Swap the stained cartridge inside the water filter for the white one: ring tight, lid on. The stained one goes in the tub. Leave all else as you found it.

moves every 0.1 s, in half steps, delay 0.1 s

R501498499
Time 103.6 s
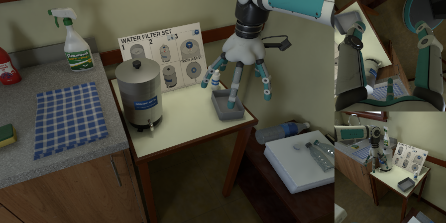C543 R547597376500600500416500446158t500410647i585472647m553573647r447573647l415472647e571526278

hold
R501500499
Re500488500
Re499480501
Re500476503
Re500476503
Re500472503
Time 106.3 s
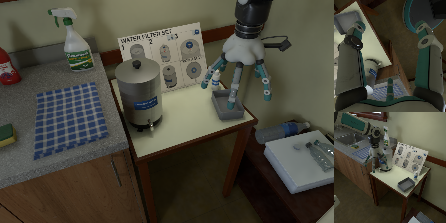C543 R547597376500600500416500446158t500410647i585472647m553573647r447573647l415472647e569489288

hold
hold
B501500500
B507500500
B516500500
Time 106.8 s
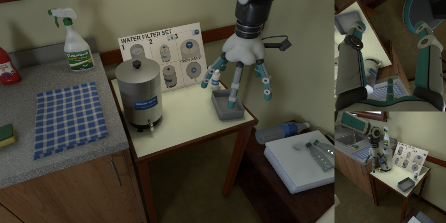C543 R547597376500600500416500446158t500410647i585472647m553573647r447573647l415472647e568488288

B526500500
B535500500
B542500500
B547500500
B550500500
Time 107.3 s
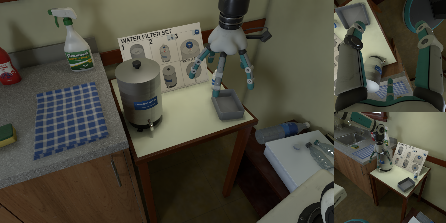C543 R538597391500600500416500446158t500410647i585472647m553573647r447573647l415472647e561488300

B551500500
B550500500
B546500500
B540500500
B533500500
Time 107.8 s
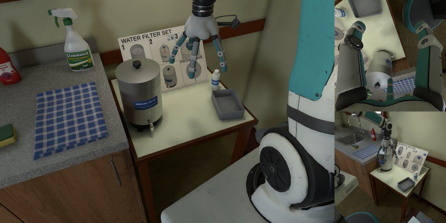C543 R523597413500600500416500446158t500410647i585472647m553573647r447573647l415472647e546488322

B524500500
B514500500
hold
hold
hold
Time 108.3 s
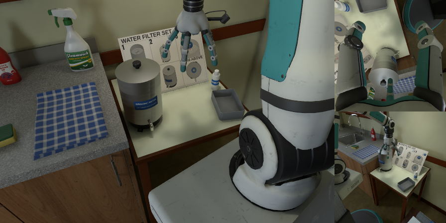C543 R519597420500600500416500446158t500410647i585472647m553573647r447573647l415472647e540488331

hold
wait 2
R501498499
hold
hold
R493500501500512500500t500503500i497501500m498498500r502498500l503501500
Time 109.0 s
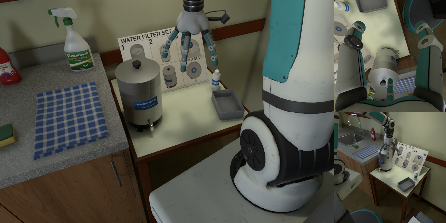C543 R519597420500600500416500446158t500410647i585472647m553573647r447573647l415472647e540488332

R483500502500524500500t500506500i494502500m496495500r504495500l506502500
R474498505500532500500t500509500i491503500m495493500r505493500l508503500
R473498506500536500500t500510500i491503500m494492500r506492500l509503500
R471498507500538500500t500509500i490503500m494491500r506491500l510503500
R472500505501538501500t500507500i490503500m494491500r506491500l510503500
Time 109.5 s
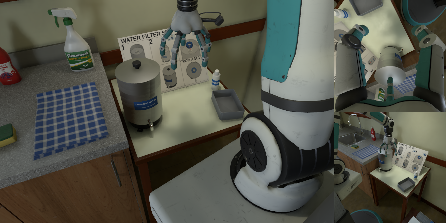C543 R514597421500600500406500465145t500420647i576475647m547565647r453565647l423475647e539489333

R472500505501538501500t500505500i490503500m494491500r506491500l510503500
R472498505500538500500t500505500i490504500m494491500r506491500l510503500
R471498507500538500500t500506500i490504500m494491500r506491500l510503500
R471500507500538500500t500507500i490504500m493491500r507491500l510504500
R473500506501538501500t500508500i489503500m493491500r507491500l511504500
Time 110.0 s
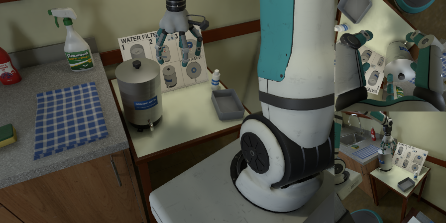C543 R505597423500600500400500500117t500430647i562480647m538552647r462552647l438480647e536491336

R472498505501538501500t500509500i489503500m493491500r507491500l511504500
R472498505500538500500t500509500i489503500m493491500r507491500l511503500
R472500505500536500500t500509500i489504500m493491500r507491500l511503500
R471500507501536501500t500509500i489504500m493490500r507490500l511504500
R471500507501538501500t500509500i488504500m493490500r507490500l511504500
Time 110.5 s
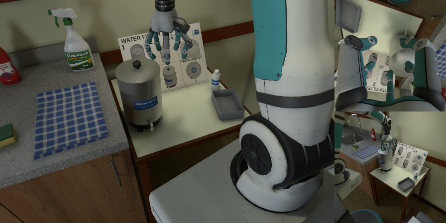C543 R497597425501600500406501535087t500443647i546485647m528539647r472539647l454485647e533492339

R473500506499538501500t500510500i488504500m493490500r507490500l512504500
R472498505499538501500t500511500i494502500m496495500r504495500l506502500
R472498505500538500500t500511499i494502499m497495499r503495499l506502499
R471498507501538501500t500511499
R471500507501538501500t500503499i495502498m497495498r503495498l505502498
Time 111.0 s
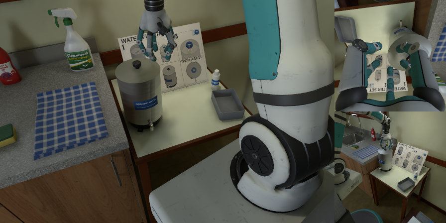C543 R489598427500600500424501565058t500458647i533489647m520528647r480528647l466489647e529495342

R473500506500538500500t500512496i481506492m488484492r512484492l519506492
R473500506500538500500t500501500i500500501m500500501r500500501l501500500
R471498507501538501500t500502501m502504502r498504502l497499502
R472500505501538501500t500498501i505498502m503504502r497504502l496498502
R472498505500538500500t500510496i487504493m492489493r508489493l513504494
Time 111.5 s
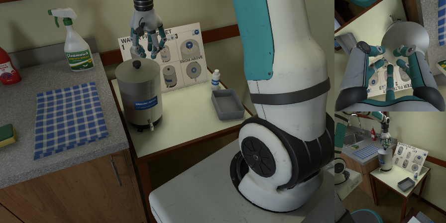C543 R481598429500600500452500588043t500467646i526492645m516522645r484522645l474492645e525497345

R473498506500538500500t500502501i502499501m502502501r498502501l497499501
R471500507500536500500i506498502
R471500507501536501500t500496503l490497504
R473500506501538501500
R477498505501534501500
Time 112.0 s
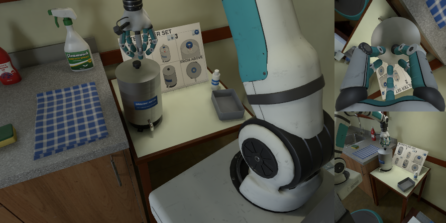C543 R473598431501600500485500599045t500469647i529491646m518524646r482524646l471491646e521500348

R481498504499528501500m500501500r500501500
R489498502499516501500
hold
hold
hold
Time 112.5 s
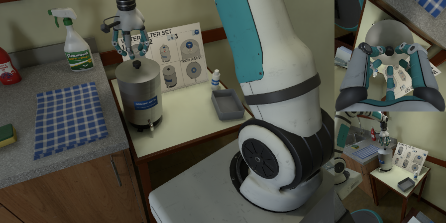C543 R468598432500600500505500600048t500468647i531490646m519526647r481526647l470490646e519502350

hold
hold
R506496500
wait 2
R503498497
hold
R501500499500502500500
R504510499500512500500
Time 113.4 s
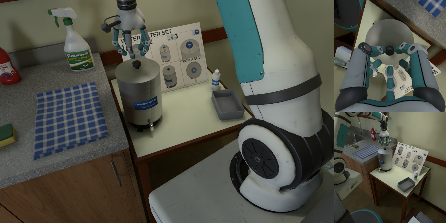C543 R468598432500600500505500600048t500468647i531490646m519526647r481526647l470490646e519502350

R506520500500524500500
R508528500500532500500
R508534500500536500500
R507536499500538500500
R504534499501538501500t500502500i499500500m499498500r501498500l501500500
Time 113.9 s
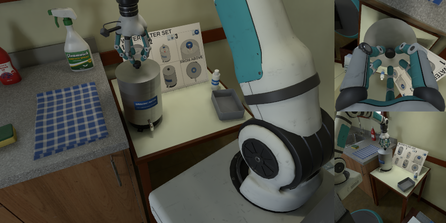C543 R469604432500600500527500596048t500468647i531490646m519526647r481526647l470490646e518503351

R503530500501536501500t500506500i496501500m497495500r503496500l504501500
R504526499500530500500r503496500
R501516499500516500500t500506500i496502500m497495500r503495500l504502500
R501504499t500506500i495502500m497495500r503495500l504502500
Rt500506500m497496500r503495500l504502500
